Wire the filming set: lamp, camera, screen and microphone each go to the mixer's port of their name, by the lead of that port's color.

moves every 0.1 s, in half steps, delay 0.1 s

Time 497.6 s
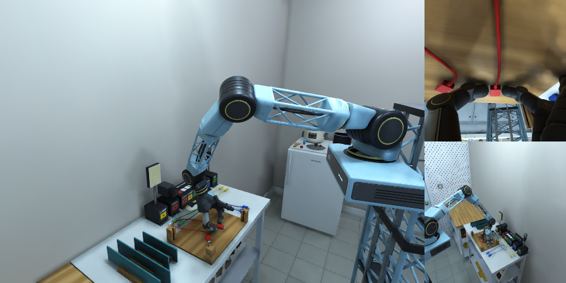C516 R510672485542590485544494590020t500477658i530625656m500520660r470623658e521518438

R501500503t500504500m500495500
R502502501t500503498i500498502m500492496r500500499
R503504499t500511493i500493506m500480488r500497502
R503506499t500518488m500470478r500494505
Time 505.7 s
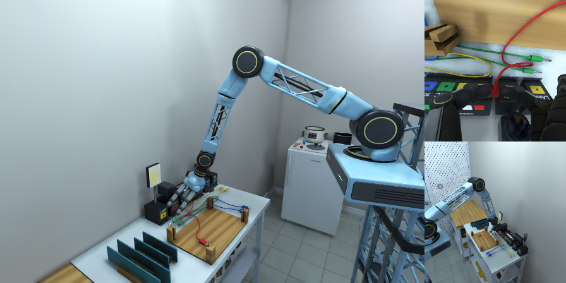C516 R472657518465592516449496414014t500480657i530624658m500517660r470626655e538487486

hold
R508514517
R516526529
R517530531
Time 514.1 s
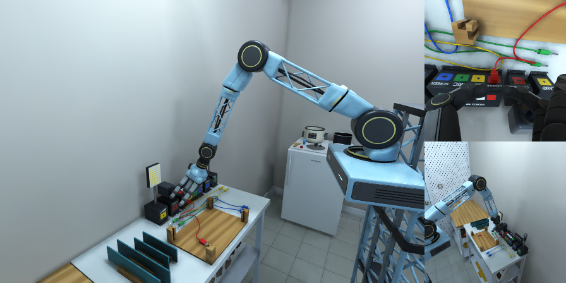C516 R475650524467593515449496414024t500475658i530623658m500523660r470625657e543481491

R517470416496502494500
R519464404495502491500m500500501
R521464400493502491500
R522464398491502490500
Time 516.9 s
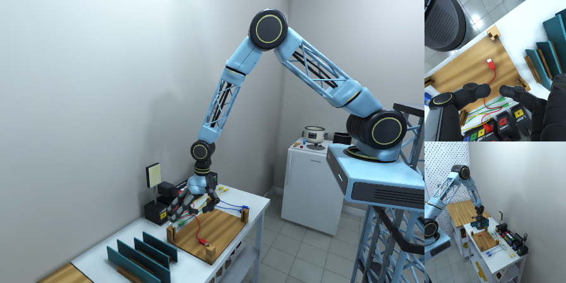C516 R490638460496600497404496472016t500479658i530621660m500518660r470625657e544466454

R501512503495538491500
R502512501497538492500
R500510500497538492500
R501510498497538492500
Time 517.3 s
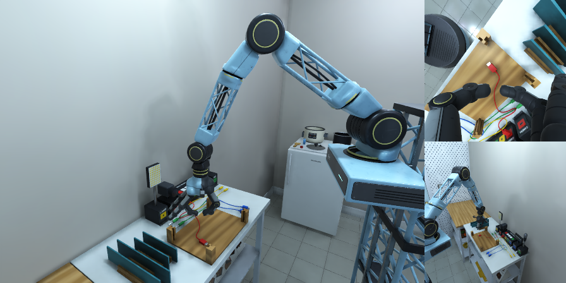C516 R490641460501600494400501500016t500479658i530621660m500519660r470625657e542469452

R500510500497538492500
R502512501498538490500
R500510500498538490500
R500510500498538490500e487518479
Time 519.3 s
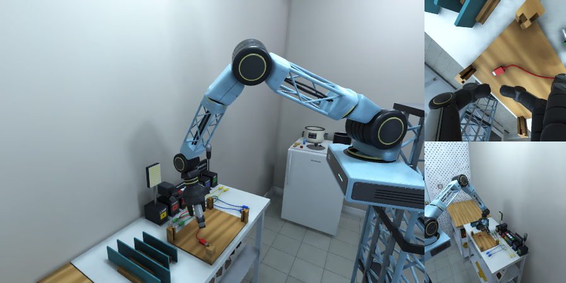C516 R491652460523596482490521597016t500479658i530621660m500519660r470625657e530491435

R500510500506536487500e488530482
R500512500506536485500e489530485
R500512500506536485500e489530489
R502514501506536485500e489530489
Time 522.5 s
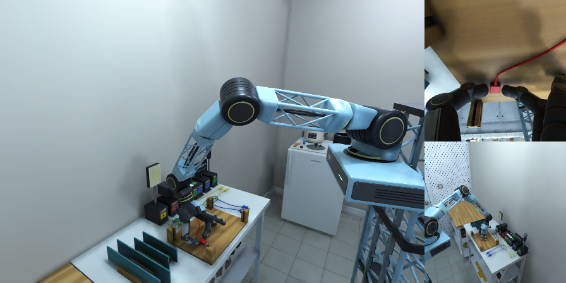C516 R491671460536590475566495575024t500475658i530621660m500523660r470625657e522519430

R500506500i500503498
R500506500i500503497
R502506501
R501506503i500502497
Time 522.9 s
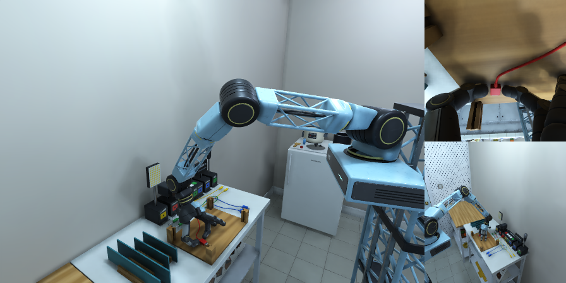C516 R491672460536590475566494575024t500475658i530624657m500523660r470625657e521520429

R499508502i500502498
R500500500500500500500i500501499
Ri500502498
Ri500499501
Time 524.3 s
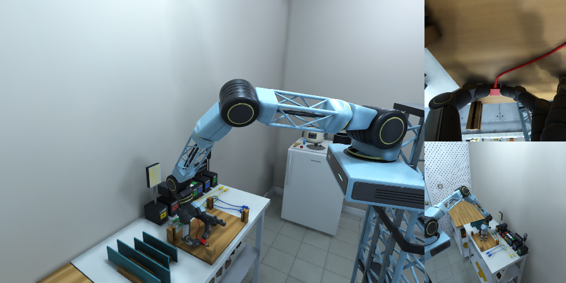C516 R491672460536590475566494575018t500478658i530625656m500519661r470625657e521520430

R503506499t500521487m500467476r500493506
R503506499499500502500t500520488i500492507m500469479r500492506
Rt500521488m500468479r500492506
Rr500492506
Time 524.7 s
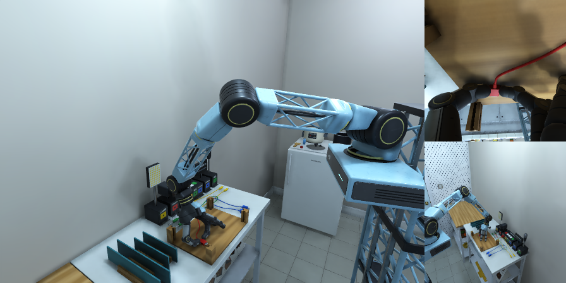C516 R491673460536590476566494575014t500479657i530625657m500517659r470615665e521520429

R503508499i500491507r500492505
Ri500491508m500468478r500492505
Rr500492505
Ri500493506r500492505
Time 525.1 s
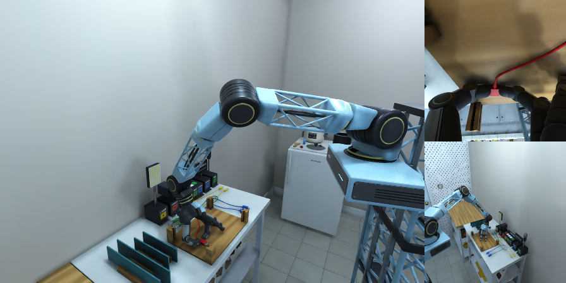C516 R491673460536590476566494575014t500479657i530624658m500517659r470605671e521520429

Ri500492507r500492504
R501506498
hold
R503508499i500490508r500497501
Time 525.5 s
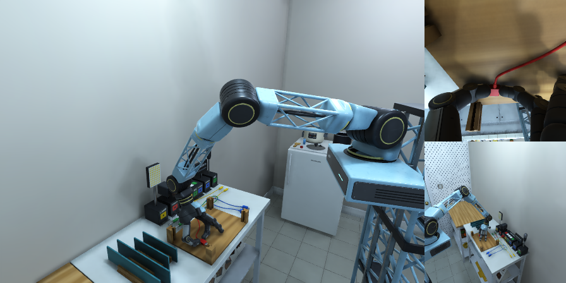C516 R491673460536590476566493575014t500479657i530623658m500517659r470595676e521520429

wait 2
Ri500503497r500513494
Ri500505495r500520488
Ri500503497r500520487
Ri500497503r500519486
Ri500496504
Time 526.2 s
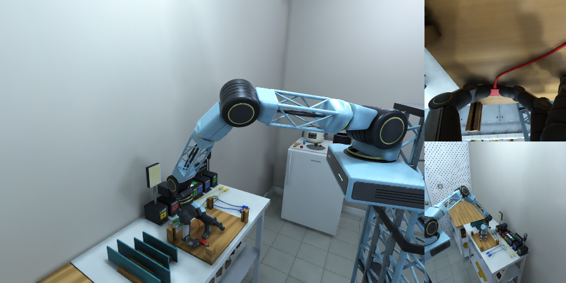C516 R491673460536590475566494575014t500480657i530627655m500517659r470615665e521520430

Ri500493506r500509493
Ri500491508
hold
hold
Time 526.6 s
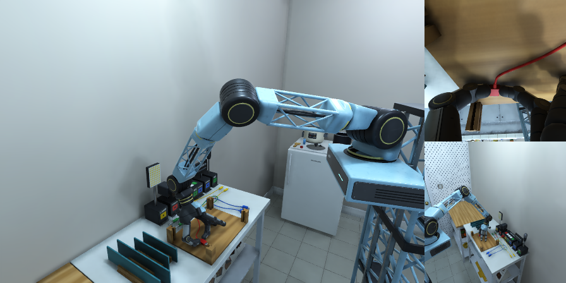C516 R491673460536590475566494575014t500480657i530625657m500517659r470625656e521520430

R501490498
R501478498497496503500
R501466498494484508500i500503497
R504462500492472514500
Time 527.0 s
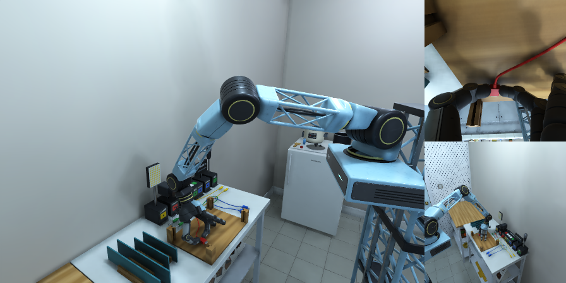C516 R491669459535591476562497578014t500480657i530619662m500517659r470625657e522515429

R502458501490466518500
R502462501492464518500
R500464500493464517500
R501466498495464517500
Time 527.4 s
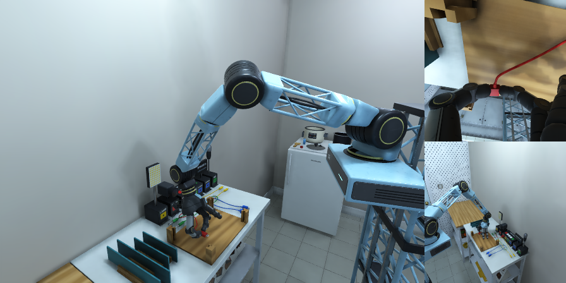C516 R491661459529593478540509591014t500480657i530626656m500517659r470625657e525503431

R499468502495464517500
R500470504496462515500e516456503
R497472507496462515500e514464504
R492474509497462516500e513464510
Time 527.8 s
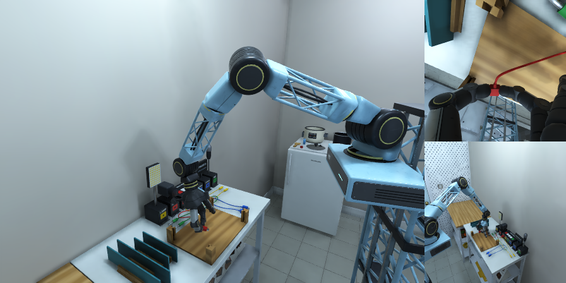C516 R491654460523596482512516598014t500480657i530626656m500517659r470625657e529494432

R490480513498462514500e513468516
R488482517498462514500e511472520
R488488519498462514500e510476522
R486488518498462514500e509476524
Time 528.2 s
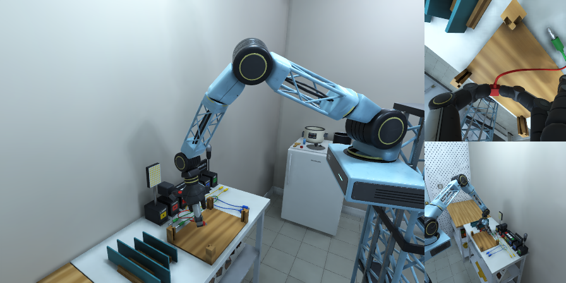C516 R489651463518597486486517597014t500480657i530626656m500517659r470625657e531489435

R485492520500462515500e507482525
R484492522500462515500e507482525
R486496518501462513500
R488496519501462513500
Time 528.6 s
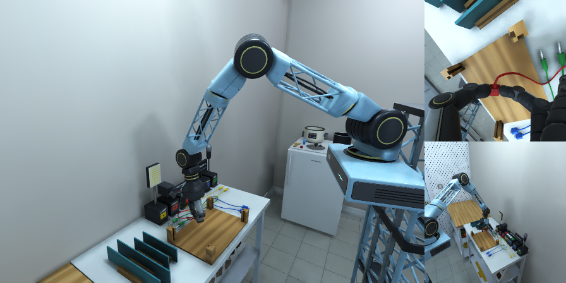C516 R485649468510599490454514588014t500480657i530626656m500517659r470625657e532484441

R486496518503462514500
R486496522503462512500
R486496518503460512500
R486498518503460512500
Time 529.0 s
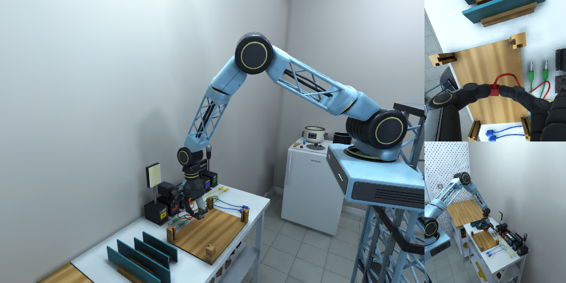C516 R482649472504600493429507570014t500480657i530626656m500517659r470625657e534481447

R487498520504460511500
R487498520506462511500
R485498520506462511500
R486498518506462511500
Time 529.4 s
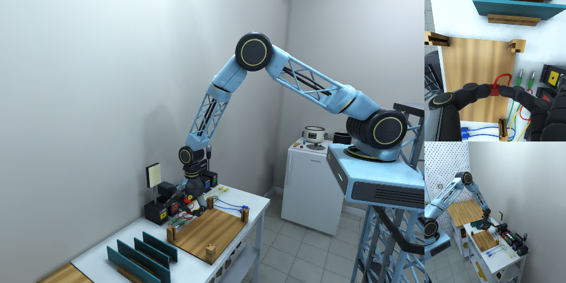C516 R479649476497600497412499547014t500480657i530626656m500517659r470625657e535480453

R485500520509460510500
R485500520509460510500
R485500520509462508500
R487500520509462508500
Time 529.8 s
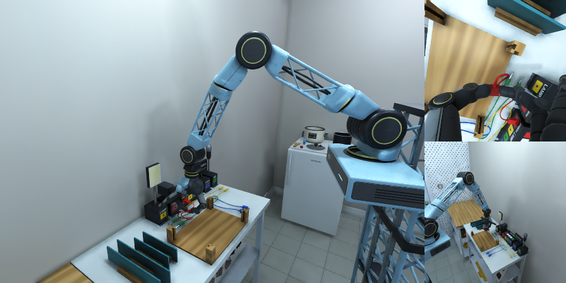C516 R475648480490600501402490519014t500480657i530626656m500517659r470625657e536479458

R487500520509460508500
R485500520509460508500
R485500520511462509500
R485502520512462507500
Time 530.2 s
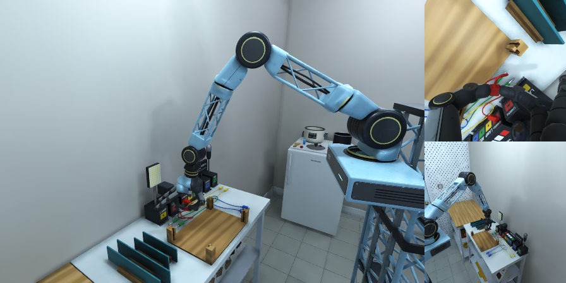C516 R472649484484599505402484489014t500480657i530626656m500517659r470625657e536479464

R485502520513462506500
R483502523513462506500
R483502523515462506500
R483502523515462506500
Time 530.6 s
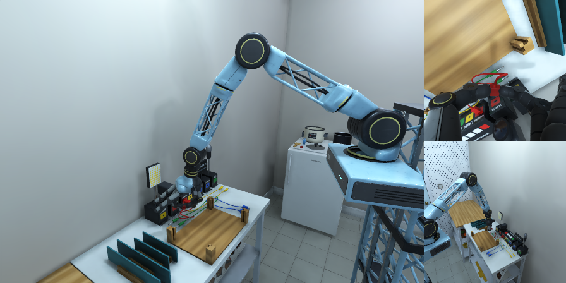C516 R468649489478597508410483460014t500480657i530626656m500517659r470625657e536480466

R482502521515462506500
R483504523515462506500
R483506525517462505500
R481508524517462505500
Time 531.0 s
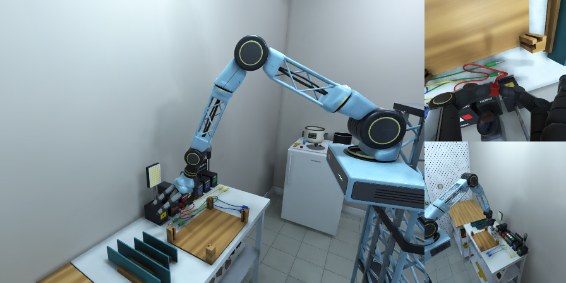C516 R464650494471595512425486435014t500480657i530626656m500517659r470625657e536481469

R479510524518464503500
R482514527518466503500
R483528523515470504500
R488538519512478503500
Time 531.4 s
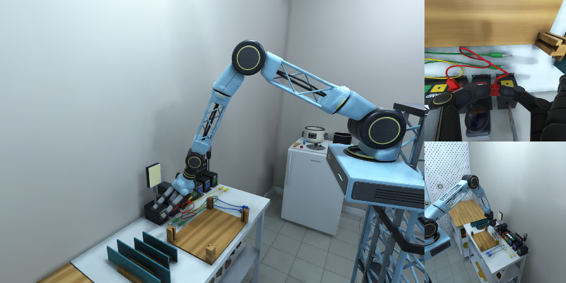C516 R460653499465593515445493417014t500480657i530626656m500517659r470625657e533486469

R493530510
hold
hold
R502498501500500500500
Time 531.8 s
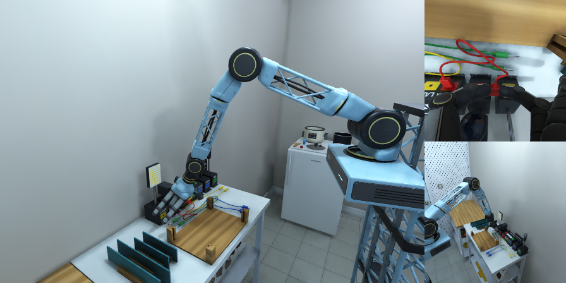C516 R459657500464592516449495414014t500480657i530626656m500517659r470625657e532489468

R500500500
R501502503
R509510515500498500500
R515520526
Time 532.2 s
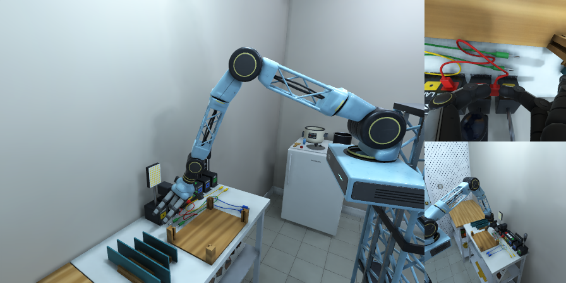C516 R460658501464592516449495414014t500480657i530626656m500517659r470625657e532490470

R517524531
R515520526500500500500
R512518523
R509516519
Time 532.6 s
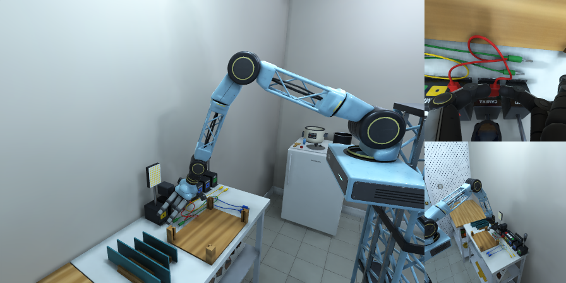C516 R463662507465592516449495414014t500480657i530626656m500517659r470625657e531493475

R502514516
R495510511
hold
R499502502
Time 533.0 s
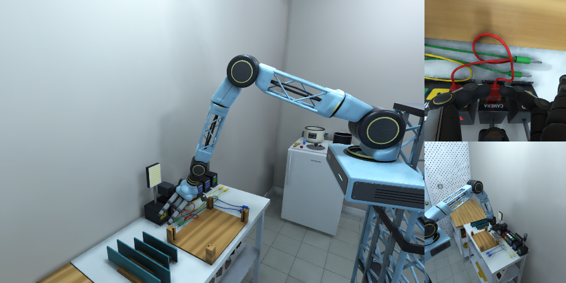C516 R462665509465592516449495414014t500480657i530626656m500517659r470625657e531495477

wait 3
R499500502
R497502501
R497502503
R497502503
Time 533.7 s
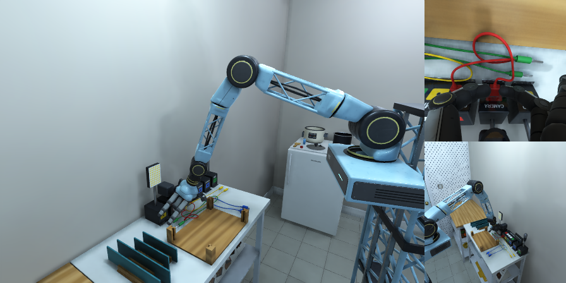C516 R462665510465592516449495414014t500480657i530626656m500517659r470625657e531496478

R497502503
R497502501
R497502501
R497502503
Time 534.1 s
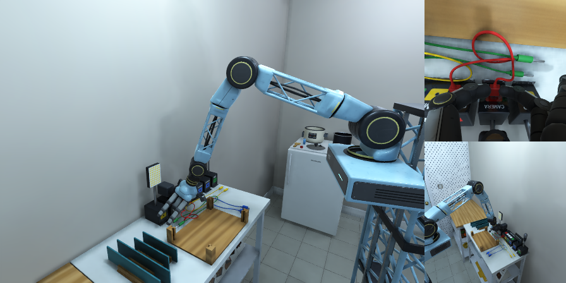C516 R461666510465592516449495414014t500480657i530626656m500517659r470625657e531497478

hold
R497500503
R497502503
R495502502
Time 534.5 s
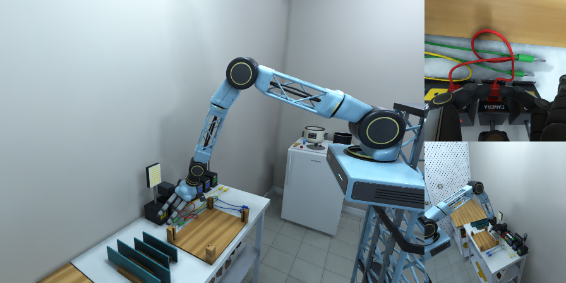C516 R461666510465592516449495414014t500480657i530626656m500517659r470625657e531497479

R500500500
hold
hold
hold
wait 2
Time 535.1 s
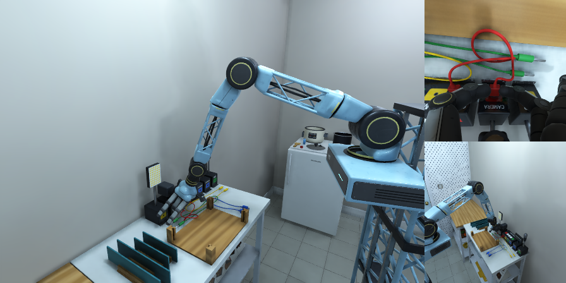C516 R461666510465592516449495414014t500480657i530626656m500517659r470625657e531497478

hold
R497500501
R496500500
hold
R494500498
R496500498
R497500501
hold
R498500504
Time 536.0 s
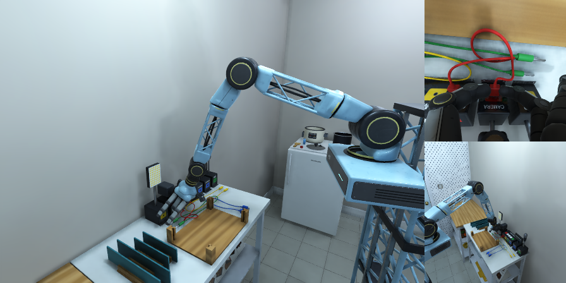C516 R461666510465592516449495414014t500480657i530626656m500517659r470625657e531497478

R500500504
R500500504
R501500507
hold
hold
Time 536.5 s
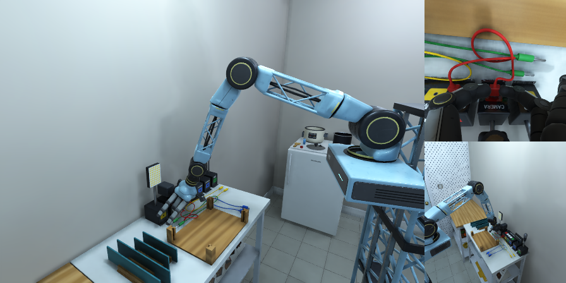C516 R461666511464592516450495414014t500480657i530626656m500517659r470625657e531497479

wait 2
R498498506
R495498507500502500500
R493498506
R493502506
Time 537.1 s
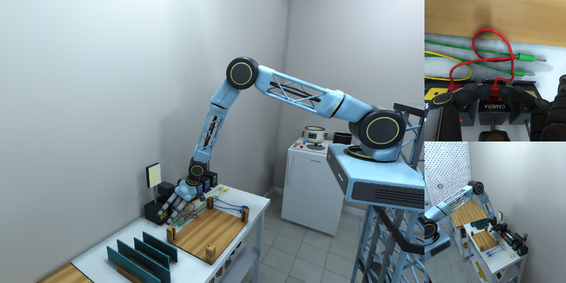C516 R461666511465592516449495414014t500480657i530626656m500517659r470625657e531497479

R492504508
hold
hold
R492500508
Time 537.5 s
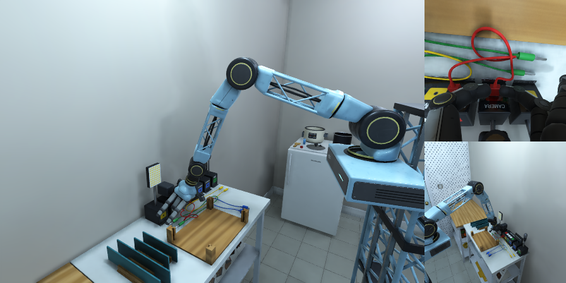C516 R460666511465592516449495414014t500480657i530626656m500517659r470625657e531497479

R492498509
R492498509
hold
R489502511
hold
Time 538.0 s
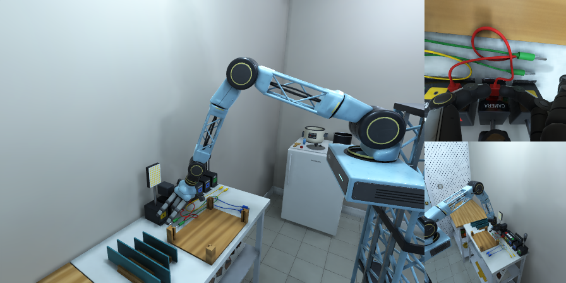C516 R460666511465592516449495414014t500480657i530626656m500517659r470625657e531497479

R489504511
R489502511
R489500511
hold
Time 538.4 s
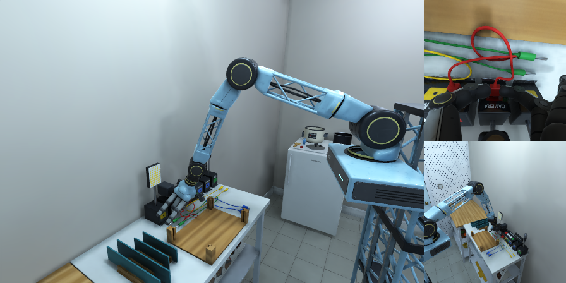C516 R460666511465592516449495414014t500480657i530626656m500517659r470625657e531498479

hold
R489500511
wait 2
R487498510
R486496512
R485498511
R485500511
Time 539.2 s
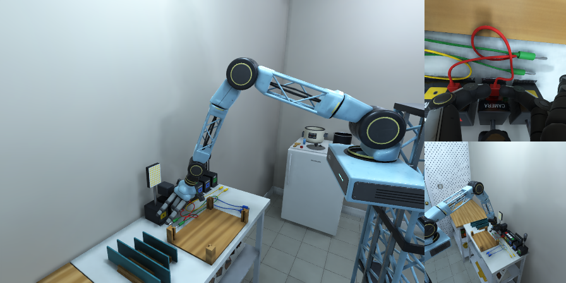C516 R460666511465592516449495414014t500480657i530626656m500517659r470625657e531498479

R486504512500502500500r500502498
R486504512r500505494
R486502512
R486500512r500505494
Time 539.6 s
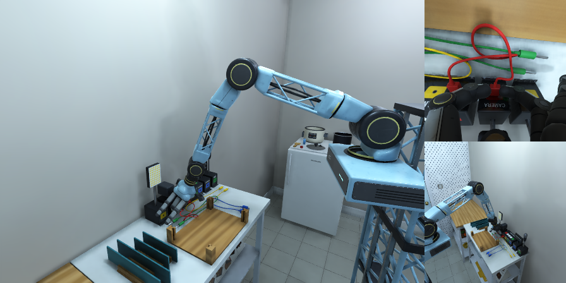C516 R459666511465592516450496414014t500480657i530626656m500517659r470626655e530498479

R486498512r500506494
hold
R485498511
R484500513r500496503
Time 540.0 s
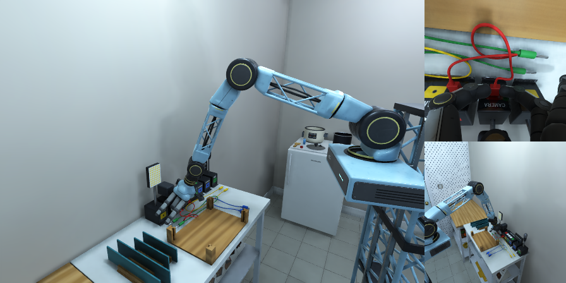C516 R459666511465592516449496414014t500480657i530626656m500517659r470631650e530498479

R484502513
R483502514
Rr500495505
R483500514r500493507
Rr500493507
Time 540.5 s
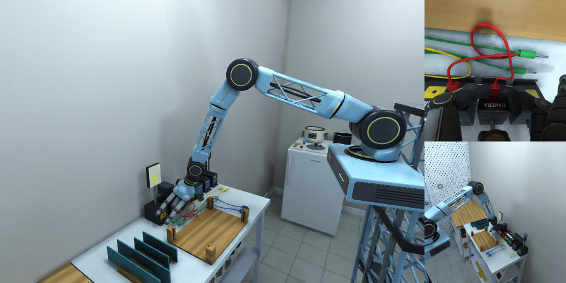C516 R459666512465592516449496414014t500480657i530626656m500517659r470628654e530498479

hold
hold
R490500509t500511495m500482491r500499500
R496500505t500500501m500499500r500500499
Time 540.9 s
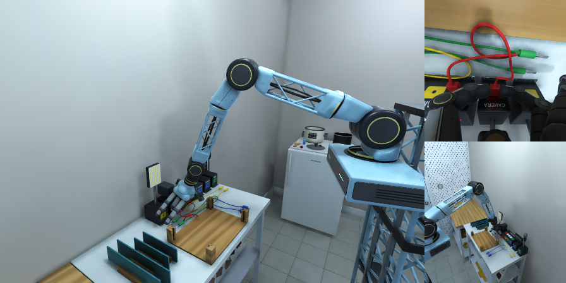C516 R459666511465592516449495414014t500480657i530626656m500517659r470627654e530498479

R498500504t500499500r500501500
Rm500501500r500499502
Rt500499499
R498498504t500499499r500499501
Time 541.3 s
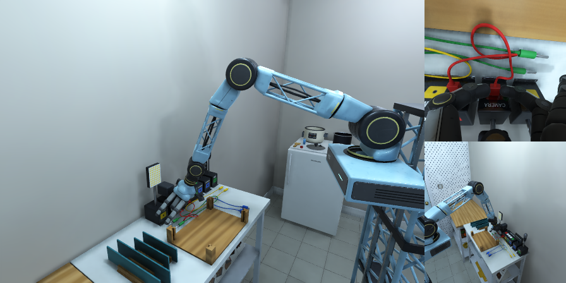C516 R459666512465592516449496414017t500478657i530626656m500519660r470628653e530498479

R498488504t500496500m500502500
R499474502t500496500m500503500
R502460501500502500500t500497500m500503499
R508454497t500499500m500501500
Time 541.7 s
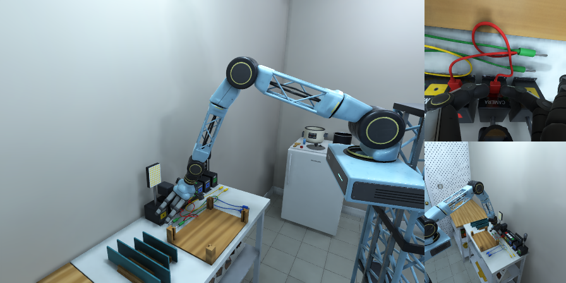C516 R459662512465592516449496414023t500475657i530626656m500521660r470627654e532494479

R510446491m500501500r500499501
R513444490t500500501i500499501r500498502
R509462495
R503486499
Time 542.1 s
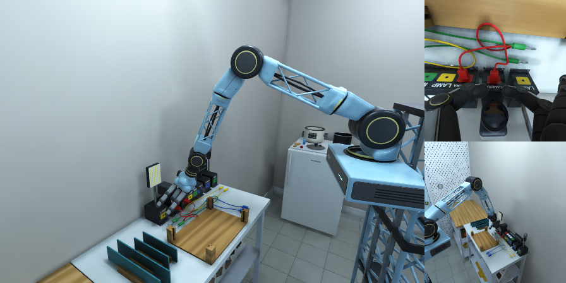C516 R461651510464592517449496414024t500475657i530625656m500522660r470626655e536485477

Rr500499501
hold
R503494499t500502500m500498500
R502470501t500505500m500495500
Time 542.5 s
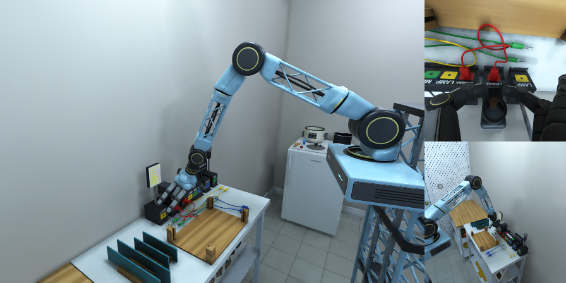C516 R461651510465592516449496414024t500475658i530625657m500523660r470625656e536484477

R506446507498500499500
R526442531497502497500t500504500m500495500
R551458559495504496500t500503500m500495500
R565482578493504495500t500503500m500495500
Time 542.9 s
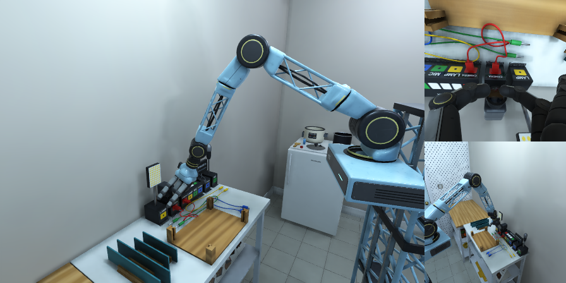C516 R465641514466593516448496415015t500479658i530625657m500517660r470625657e544475484

R569498584492502494500t500503500m500496500
R571508583492504494500t500504500
R569508582492504494500t500504500
R569508582492504492500t500501499m500497499r500499501
